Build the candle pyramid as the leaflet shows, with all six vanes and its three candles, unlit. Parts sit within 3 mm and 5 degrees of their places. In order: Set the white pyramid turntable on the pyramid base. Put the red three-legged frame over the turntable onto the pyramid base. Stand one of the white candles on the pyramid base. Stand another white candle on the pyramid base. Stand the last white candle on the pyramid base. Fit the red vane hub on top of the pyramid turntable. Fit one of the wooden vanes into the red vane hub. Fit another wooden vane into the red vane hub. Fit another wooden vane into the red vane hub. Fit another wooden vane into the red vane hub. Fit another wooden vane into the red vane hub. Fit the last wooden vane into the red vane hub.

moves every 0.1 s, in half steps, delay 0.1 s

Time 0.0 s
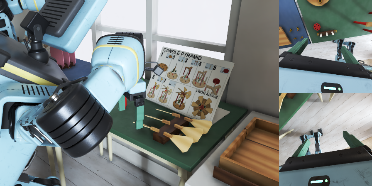C524 R492600417500600500546500411110e473559344 L406581589500600499546499411110e333542567

hold
R500496500 L500496500
R500488500e496486499 L498488500e499498508
R500478500e492472499 L498478500e496494513
R498468500e490460498 L500470500e496482512
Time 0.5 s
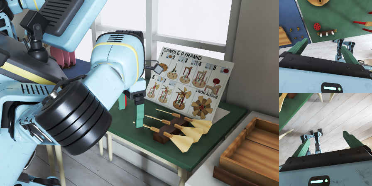C524 R492597417501600500546500411110e472556344 L405578589500600499546499411110e333541569

R498460500e490454500 L500462500e499472508
R500452500e490450500 L500450500e499466506
R500450500500500498500e490450500 L500450500500500498500e499464504
R500452500e490450500 L500452500e500462502
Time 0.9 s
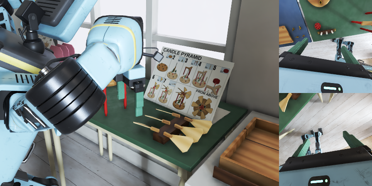C524 R492587417501600500546500411110e470546344 L405568589501600500546499411110e333534570

R500458500e492452501 L498456500e500462502
R500458500e492454501 L500458500e500462502
R500458500e492454501 L500458498e502462502
R500460500e492454501 L500460498e500462502
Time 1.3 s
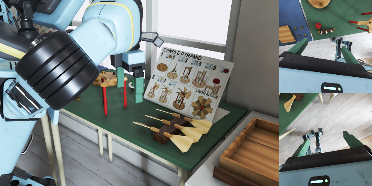C524 R492578417501600500546500411110e468535344 L405558589501600499546499411110e333525570

R500458500e492454501 L500458500e500460500
R500460500e492456499 L500460500e500460500
R500460500e492456499 L500460500e498460500
R500460500e492454499 L500460500e498460500
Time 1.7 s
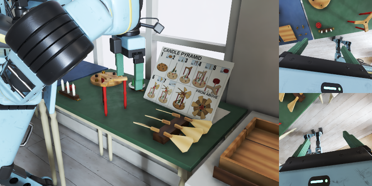C524 R492569417501600501546500411110e467525345 L405549589501600499546499411110e333517570

R500460500e492452499 L498460500e496460499
R500458500e490450498 L498460500e496458499
R500460500e490450498 L500460500e496458499
R500456500e488448498 L500456500502500498500e496454497
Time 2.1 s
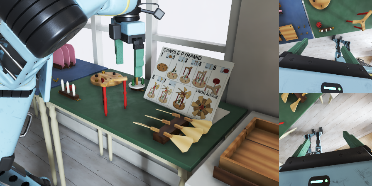C524 R492559417501600501546500411110e465514345 L405540589501600500546499411110e333507570

R500460500500500498500e488448498 L500460500e496454497
R498460500e488446500 L500460500e498454498
R498462500e488446502 L500460500e498452498
R500462500e488444502 L500462500e500452498
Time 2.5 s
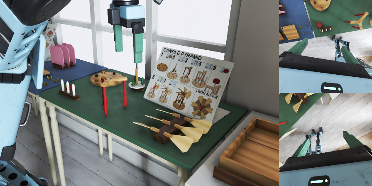C524 R492550417502600501546499411110e462502345 L405531589502600500546500411110e332497569

R502468500500500502500e487444504 L502470500498500502500e500452498
R502480500e489448506 L504480503e502458500
R504494503500500502500e495470505 L506492503e504476503
R504500503500500502500 L504502503500500502500e506494503
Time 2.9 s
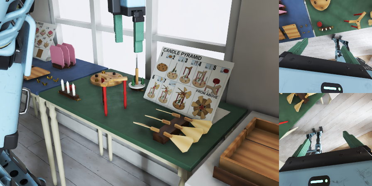C524 R492546417501600500546500411110e460492347 L405526589501600499546499411110e333488569

hold
hold
hold
R498498498
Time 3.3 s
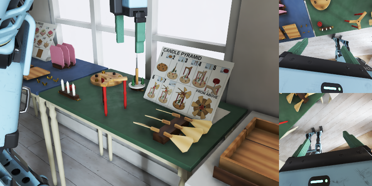C524 R492546418500600500546500411110e461492347 L406527589500600499546499411110e333489569

B501501499
B506506494
B514514486
B522522479
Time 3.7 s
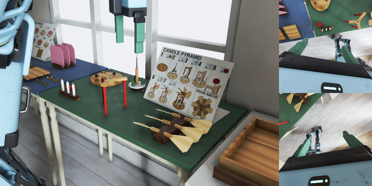C524 R493546417500600501544500410110e460492349 L409526591500600500544500410110e337489574

B527527474
B529528473
B526525475
B520519481
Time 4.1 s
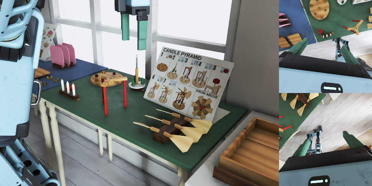C524 R496546426500600500537500407110e457492358 L427527606500600499537499407110e352489592

B511511489
hold
hold
hold
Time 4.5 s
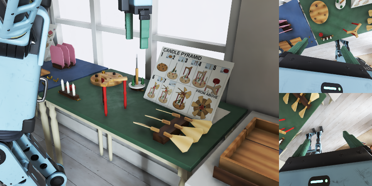C524 R497546427500600500535500406110e457492361 L430527608500600499535499406110e356489597

R500500500
hold
hold
hold
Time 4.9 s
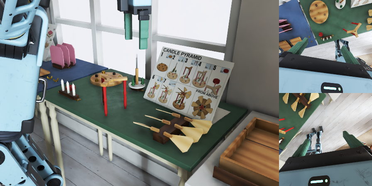C524 R497546427500600500535500406110e457492361 L431527608500600499535499406110e356489596

hold
hold
hold
hold
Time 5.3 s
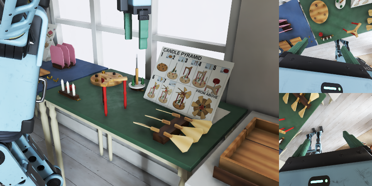C524 R496546427500600500535500406110e457492361 L430527608500600499535499406110e356489597

L497500504500498500500
L494502509498496498500
L489506516495492493500
L486508526493488491500
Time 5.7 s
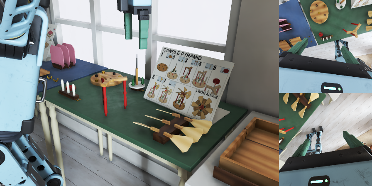C524 R497546427500600500535500406110e457492361 L429528610502600498538497408110e354491598

L482512534493486491500
L480516537492484489500e471532514
L477522539488482486500e467538515
L477530541486480486500
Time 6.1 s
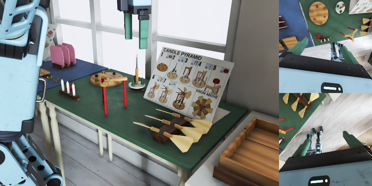C524 R497546427500600500535500406110e457492361 L425531618511599491549487414110e348498601

L481538543484478485500
L485546544482478485500
L491554541480480487500
L500564536478480486500
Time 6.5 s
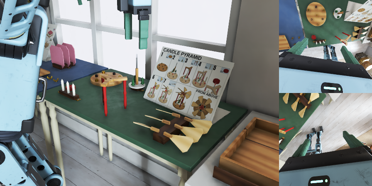C524 R496546427500600500535500406110e457492361 L422541627524595480559469425110e343513607

L512572528476482486500
L525576520476484486500e507584521
L541580511476488488500e521588522
L557580499475492490500
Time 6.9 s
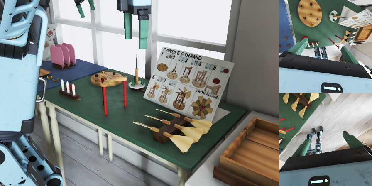C524 R496546427500600500535500406110e457492361 L428557631536587466563451440110e345532612

L571578485475494494500e550584518
L580584479480500497500e564580517
L583582477490508500500e573564512
L579584472499516504500e578548509
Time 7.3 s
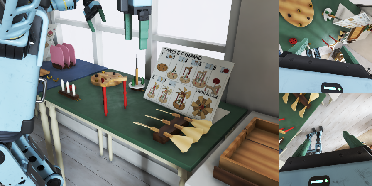C524 R496546427500600500535500406110e457492361 L444575627538580454562441448110e358549615

L578582466505520507500e580538505
L579574462509522508500e583530501
L582562459511522508500e586520496
L578552458515524507500e584510493
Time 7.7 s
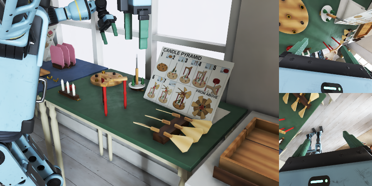C524 R496546427500600500535500406110e457492361 L461591618525585453555448435110e377556614

L576544458519526507500e585502489
L572534459521526507500e583494487
L567520464523524506500e578486484
L562514470525524506500e574482482
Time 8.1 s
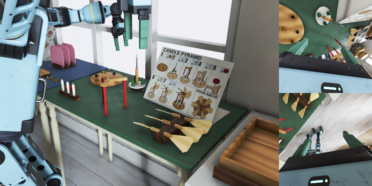C524 R497546427500600500535500406110e457492361 L477599609513592463543462418110e395555611

L557508475525522506500e568476481
L550504482525520506500e560474481
L540498488526520504500e550474482
L534496493524518504500e541476482
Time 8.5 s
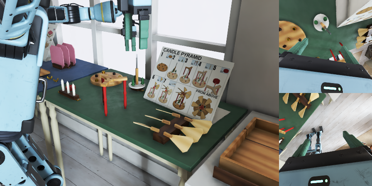C524 R497546427500600500535500406110e457492361 L488600604504598480530480407110e409550606

L529494499522516504500e537476484
L522494502520514503500e531480485
L518492503518510503500e522482487
L514492502514508502500e518486489
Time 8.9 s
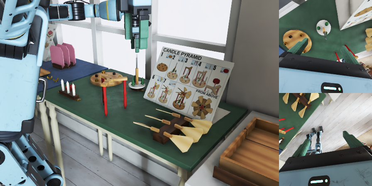C524 R496546427501600500535500406110e457492361 L493598604501600495520495402110e415545603

L510498502510506502500e513492494
L508494501
hold
L500498502500500500500
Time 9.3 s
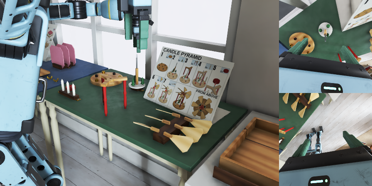C524 R497546427500600500535500406110e457492361 L495598605500600500517500402110e417544602

hold
hold
L500530498500500500460
L500562498500500500460
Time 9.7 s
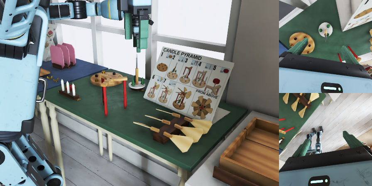C524 R496546427500600500535500406110e457492361 L495600605500600500517500402102e417545602

L500584500500500500460
L500582500500500500460
L500566498500500500460
L500542498500500500467
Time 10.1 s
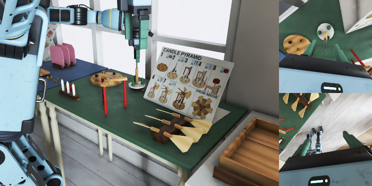C524 R497546427500600500535500406110e457492361 L494617604500600500517500402045e418553600

L500524500
L500514500
hold
hold
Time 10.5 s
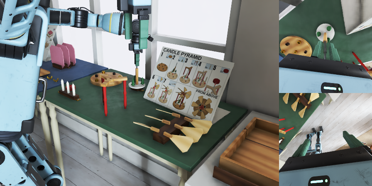C524 R496546427500600500535500406110e457492361 L495620604500600500517500401026e418554600

L500500500500500500474
hold
hold
hold
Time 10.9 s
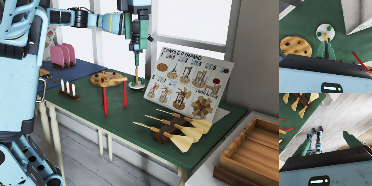C524 R496546427500600500535500406110e457492361 L495620604500600500517500402008e418554600

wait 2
L500478500
L498458502e495474507
L487448508500500500500
L473452518
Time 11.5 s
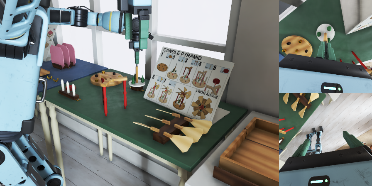C524 R497546427500600500535500406110e457492361 L494615605500600500517500401008e417550601

L452452531
L434450546
L418448556500498500500
L407450562
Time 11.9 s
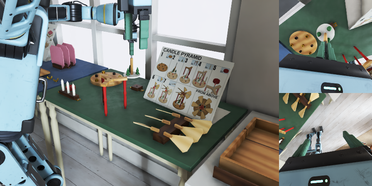C524 R497546427500600500535500406110e457492361 L483604613500600500517500402008e403546609

L400466567
L398486568e405486523
L400506567500498500500
L405518564500498500500
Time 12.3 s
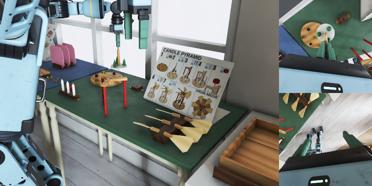C524 R497546427500600500535500406110e457492361 L461598628500600500518500402008e383543615

L423526552
L441530539
L468532521
L489530506
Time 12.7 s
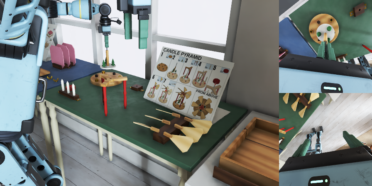C524 R496546427500600500535500406110e457492361 L446604639500600500519500402008e372545616

L500522502
L500512500
hold
hold
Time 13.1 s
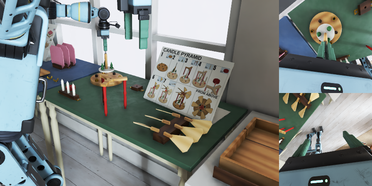C524 R497546427500600500535500406110e457492361 L446609639500600500519500402008e372546616

hold
L500502500
L500506500
L500508498
L500508498
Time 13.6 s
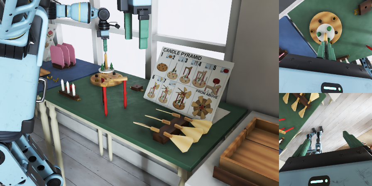C524 R496546427500600500535500406110e457492361 L446610639500600500519500402008e372546616

L500510500
L500510500
L500510500
L500510500
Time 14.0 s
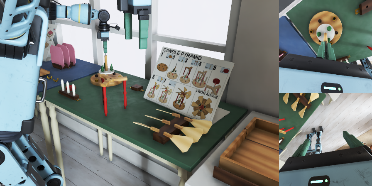C524 R496546427500600500535500406110e457492361 L446612639500600500519500402008e373547616

L500510500
L500510500
L500510500
L500510500
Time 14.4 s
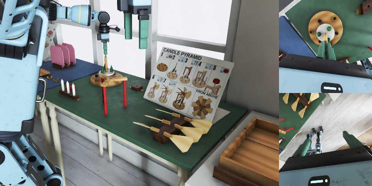C524 R496546427500600500535500406110e457492361 L446614639500600500519500402008e373547616

L500508500
L500508500
L500508500
L500500500
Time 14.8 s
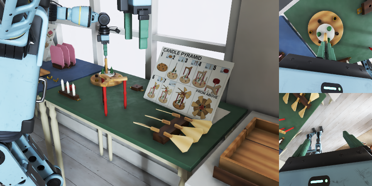C524 R496546427500600500535500406110e457492361 L446616639500600500519500402008e373548616

hold
hold
hold
hold
